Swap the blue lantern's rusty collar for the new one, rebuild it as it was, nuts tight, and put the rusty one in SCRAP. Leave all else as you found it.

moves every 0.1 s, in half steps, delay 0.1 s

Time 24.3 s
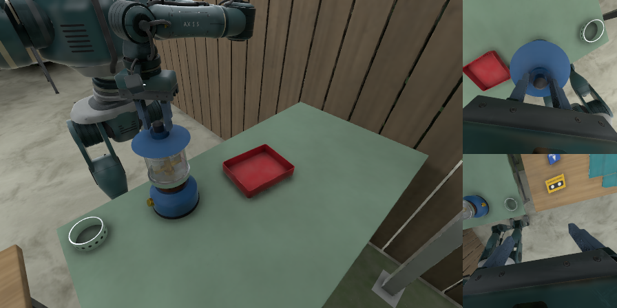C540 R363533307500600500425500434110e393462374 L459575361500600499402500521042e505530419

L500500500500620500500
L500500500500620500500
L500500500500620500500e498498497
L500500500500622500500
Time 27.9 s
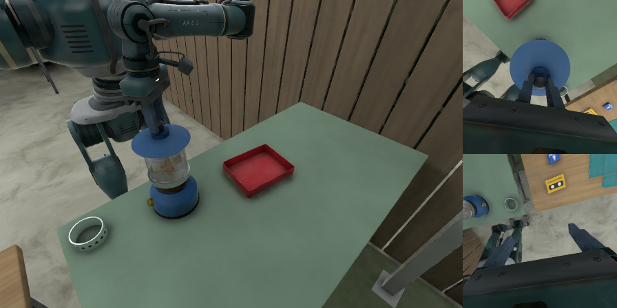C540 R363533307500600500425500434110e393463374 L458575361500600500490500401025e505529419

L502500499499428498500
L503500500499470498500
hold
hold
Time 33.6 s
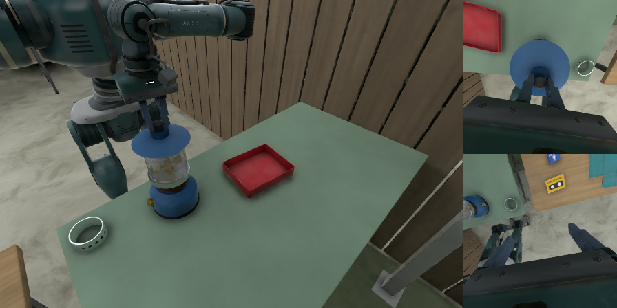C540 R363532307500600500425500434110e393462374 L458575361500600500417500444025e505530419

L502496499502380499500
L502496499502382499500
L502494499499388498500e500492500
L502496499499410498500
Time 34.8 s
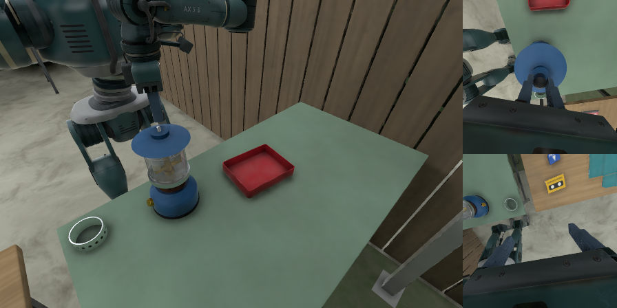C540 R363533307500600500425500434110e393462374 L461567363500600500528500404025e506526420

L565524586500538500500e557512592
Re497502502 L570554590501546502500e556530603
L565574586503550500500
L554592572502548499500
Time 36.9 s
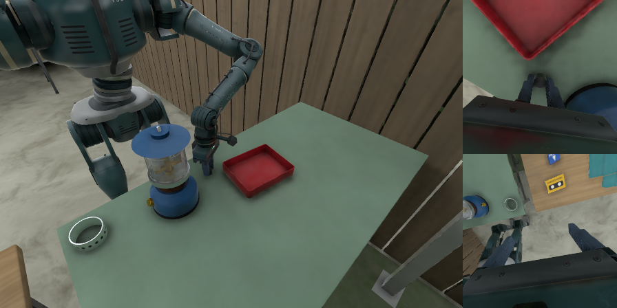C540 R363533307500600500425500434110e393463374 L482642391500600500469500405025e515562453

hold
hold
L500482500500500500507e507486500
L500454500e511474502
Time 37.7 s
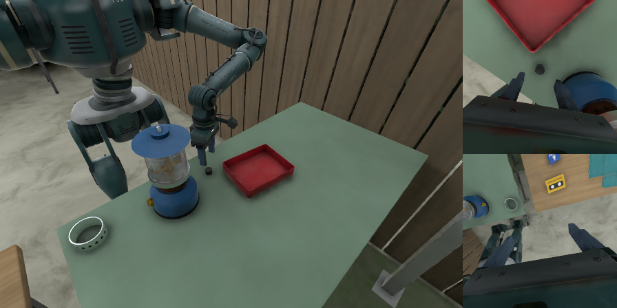C540 R363532307500600500425500434110e392463374 L482622391500600500469500405064e519554454

L500368500e514440502
L500386500e509448498
L498398497500510500500
L496396491500528500500
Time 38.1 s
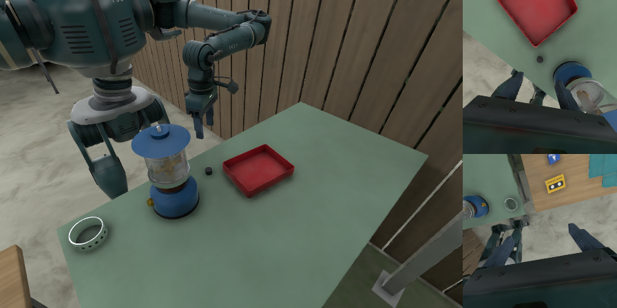C540 R363532307500600500425500434110e392463374 L482598391500600500469500405064e522541455

L485394476502550499500
L469392458502570499500
L453404438501582502500
L440424420501586502500
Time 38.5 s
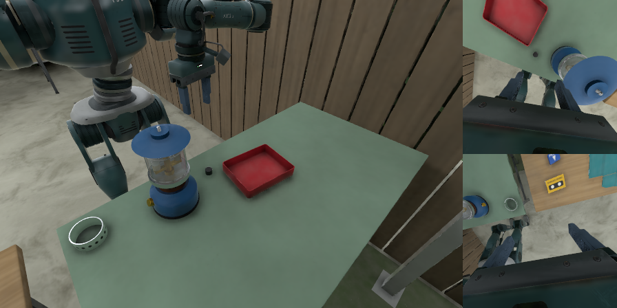C540 R363532307500600500425500434110e393463374 L477573385500600500433500426064e521531448

L431458409500582500500e448468394
Re500500500 L425490401500578500500
L436516415500564500500
L457532447498540501500
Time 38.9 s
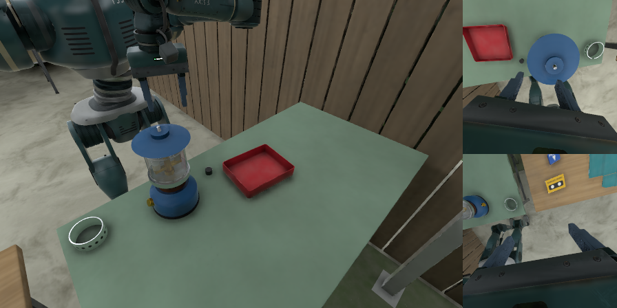C540 R363532307500600500425499434110e392464375 L462565366500600501403500476064e510524426

L482534476497518500500
L496518491497506500500
hold
hold
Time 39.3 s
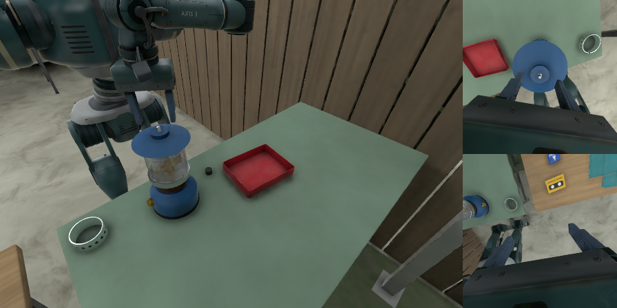C540 R363532307500600500425500434110e393463374 L458570361500600500401500489064e505526419

hold
L501522502
L501540502
L500546503
L500536500500500500473
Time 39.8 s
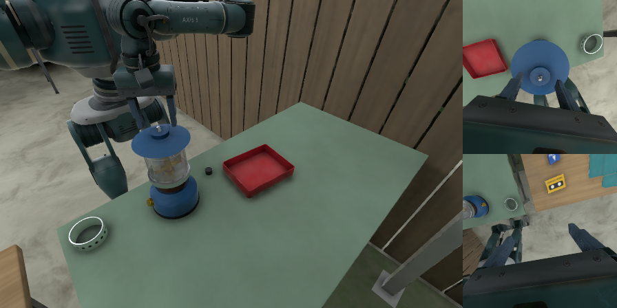C540 R363532307500600500425500434110e393463374 L459573361500600500401500488064e505529419

L500522500
hold
hold
hold
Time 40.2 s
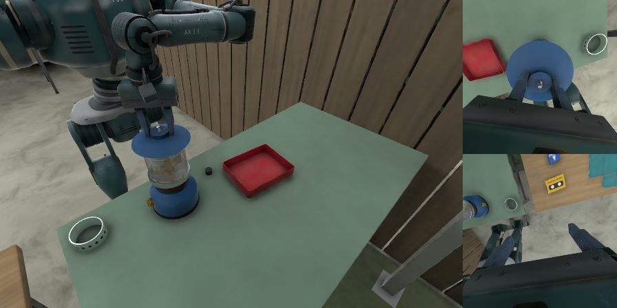C540 R363532307500600500425500434110e393463374 L459580361500600500401500488045e506532419

hold
L500498500500500500493
L500486500500500500504
L500468500
L500442500
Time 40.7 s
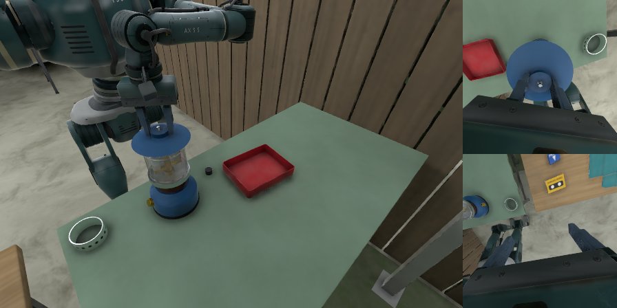C540 R363533307500600500425500434110e393463374 L459579361500600500401500488042e506531419

L502424503
L519428516
L538450534e527464540
L566480558e547470572
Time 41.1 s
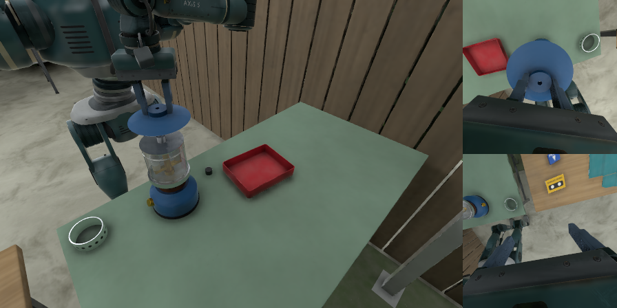C540 R363533307500600500425500434110e393463374 L461564363500600500401500488043e506525420

L586502578e559492598
L595520586e558516609
L595530586e548524614
L594538585e538528617
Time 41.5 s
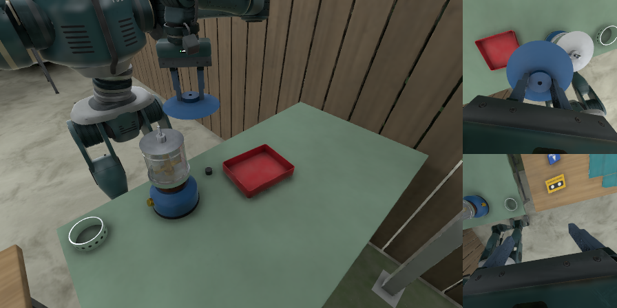C540 R363532307500600500425500434110e393463374 L477564377500600499401500488043e517523439

L592540586e526524618
L592542586
L593544583
L591548581
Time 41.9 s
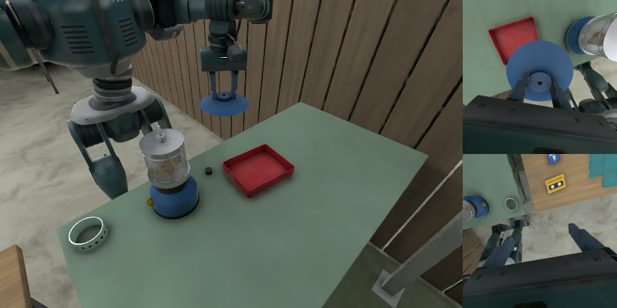C540 R363532307500600500425500434110e392463374 L499574397500600499401500488043e524528465

L590550583
L589552581
L589554581
L587554579
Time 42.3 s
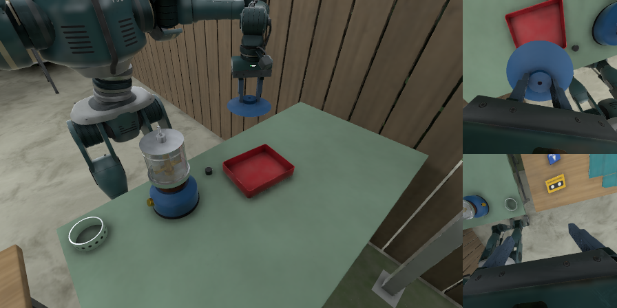C540 R363532307500600500425500434110e392463374 L518585415500600499401500488043e521533488

L587556579
L587560579
L586562578
L585562576
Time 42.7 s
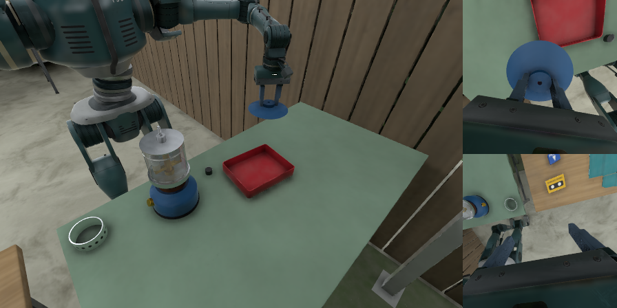C540 R363532307500600500425500434110e392463374 L537598432500600499401500488043e516534502

L585564576
L582568576
L580572573
L577578569
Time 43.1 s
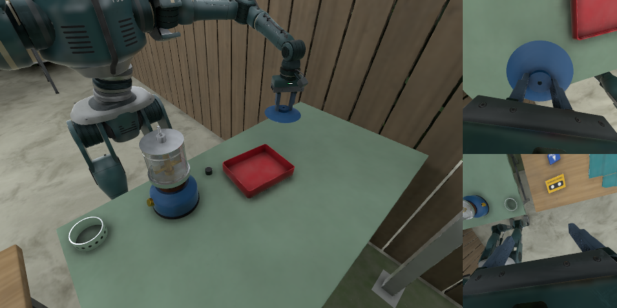C540 R363532307500600500425500434110e392463374 L555612448500600499401500488043e513535507

L570584563
L557588549e515526466
L541586534e515530461
L522566516502500499500
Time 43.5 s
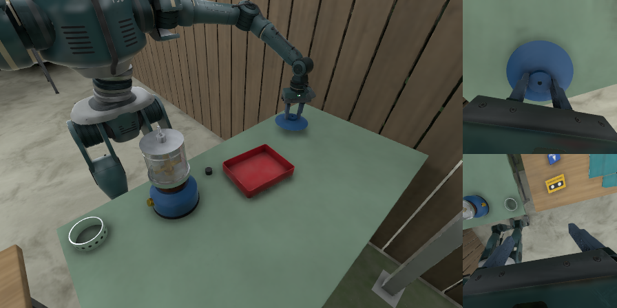C540 R363533307500600500425500434110e392463374 L568630461500600499401500488043e515540503

L505546506
L500522497500500500500
hold
hold
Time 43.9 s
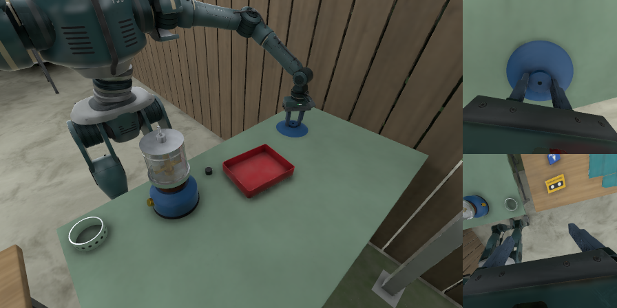C540 R363532307500600500425500434110e392463374 L570639462500600500401500488043e517545498

hold
L499500498500500500510
hold
hold
hold
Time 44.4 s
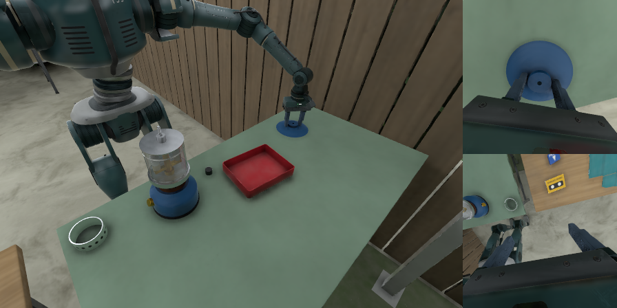C540 R363533307500600500425500434110e392463374 L570639462500600500401500488053e517545498

L500490500500500500507
L500470500
L490442490500500500485
L472418476
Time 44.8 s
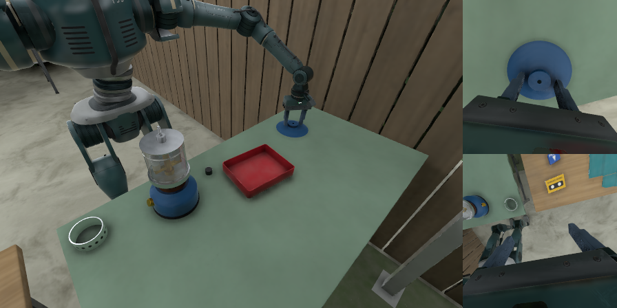C540 R363533307500600500425500434110e392463374 L570637462500600500401500488060e517543499

L452410456
L434414439
L423422431
L419428426
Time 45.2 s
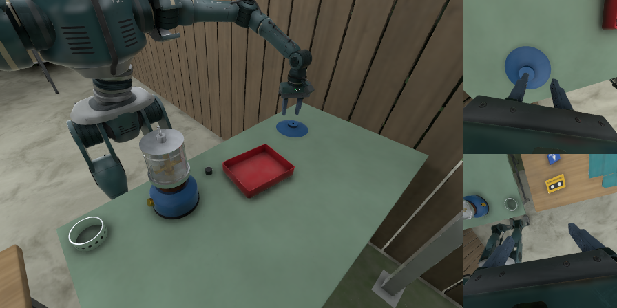C540 R363532307500600500425500434110e393463374 L563620455501600500401501488045e514537506

L414432422
L413436421
L411438419e517490470
L413440418
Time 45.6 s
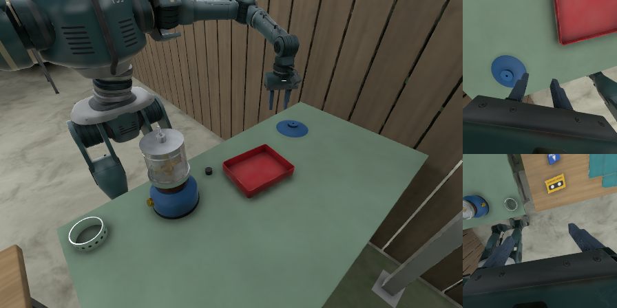C540 R363532307500600500425500434110e393463374 L543603437501600500401501488045e514535506

L410442417
L410446420
L411446419
L410448417
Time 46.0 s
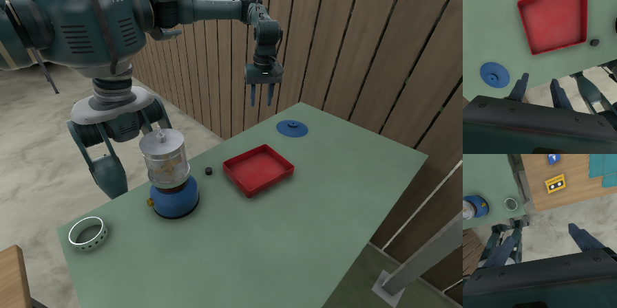C540 R363533307500600500425500434110e393463374 L526592422501600500401501488045e519534495

L407450417e521490402
L406452415e515486394
L408454414e508482388
L408456414
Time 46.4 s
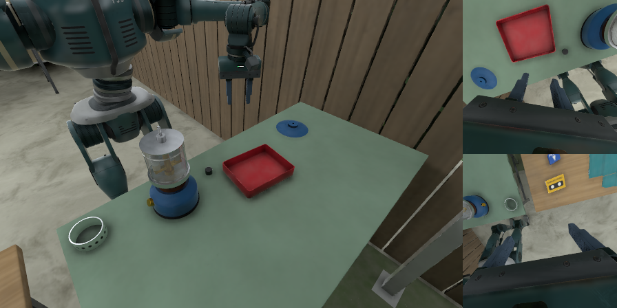C540 R363532307500600500425500434110e393463374 L505580403500600500401501488045e523533475

L406460415
L405462414
L405466414
L404470412e455476384
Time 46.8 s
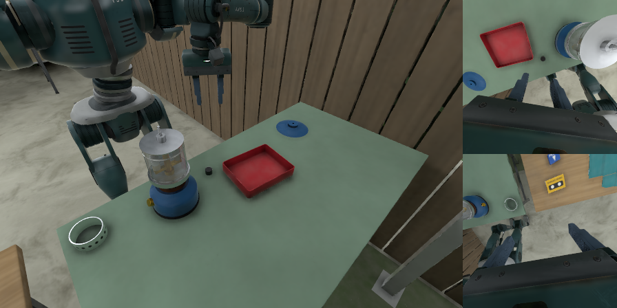C540 R363532307500600500425500434110e393463374 L485571385500600501401500488045e521529449

L405480414e446474393
L409496419
L428512434
L457524460
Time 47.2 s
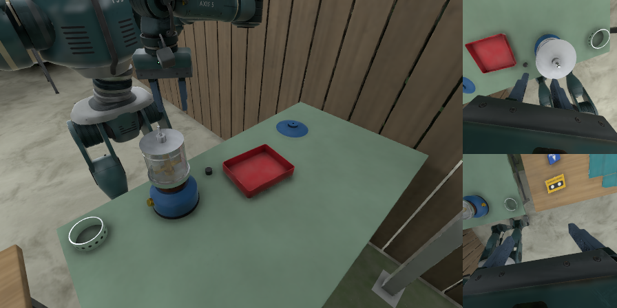C540 R363533307500600500425500434110e393463374 L465567367500600501401500488045e510524425

L482526483
L495514496
L499504498
hold
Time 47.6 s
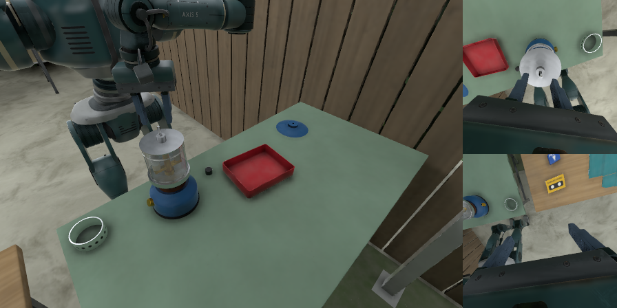C540 R363532307500600500425500434110e393463374 L459571361500600501401500488045e505526419

hold
L501514502
L498528501
L498546501
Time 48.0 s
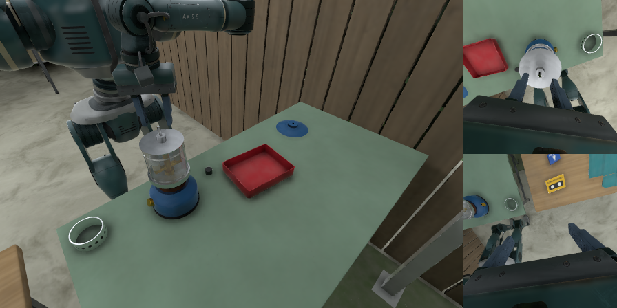C540 R363532307500600500425500434110e392463374 L459573361500600500401500488045e505527419

L500554500497500500500
L500546500
L500530500500500500471
L500516500
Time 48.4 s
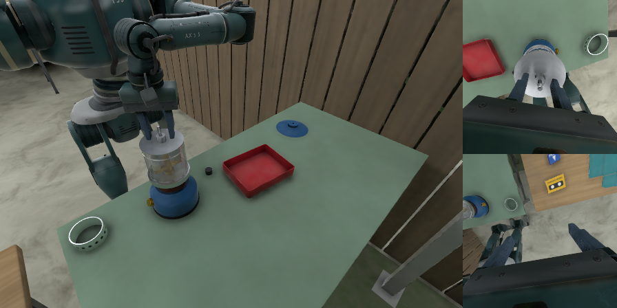C540 R363532307500600500425500434110e392463374 L458582361500600499401500488045e506532419

hold
hold
hold
hold
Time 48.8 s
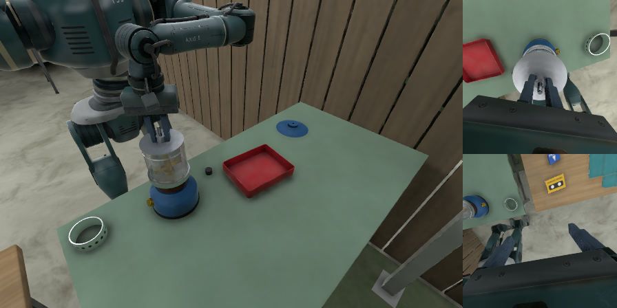C540 R363533307500600500425500434110e392463374 L458584361500600500401500488021e506533419

L500496500
L500482500500500500494
L500462500
L500438500
L506422498
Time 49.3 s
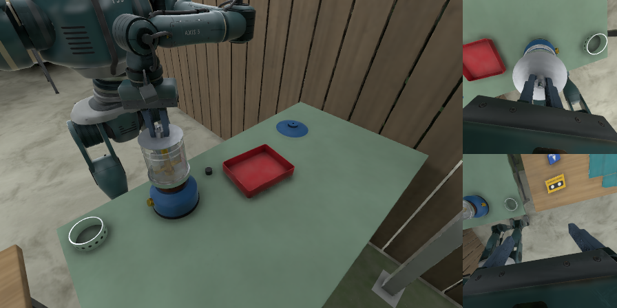C540 R363533307500600500425500434110e392463374 L459579361500600500401500488021e506531419

L531430492e504458509
L564454485
L598494476
L617530472
